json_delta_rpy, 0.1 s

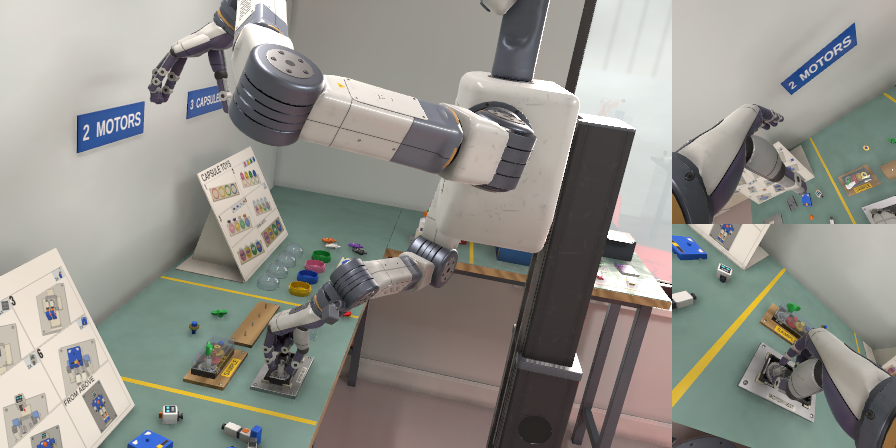R 369 99 36, 4 1 -100, 100 -1 4, 9, tips 15 30 124, 15 65 126, 7 43 68, -9 41 61, -22 40 55. L 568 126 514, 0 0 -100, -100 0 0, 96, tips 15 12 123, 21 -106 124, 4 -106 125, -13 -107 122, -28 -104 102. Camera 133 1205 688, 14 -94 -30, -97 -19 13

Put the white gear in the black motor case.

{"right": {"position": {"x": -0.5, "y": -1.5, "z": 12.4}, "grip": 0.14, "middle": {"middle_x": 0.0, "middle_y": -0.7, "middle_z": 1.7}}}
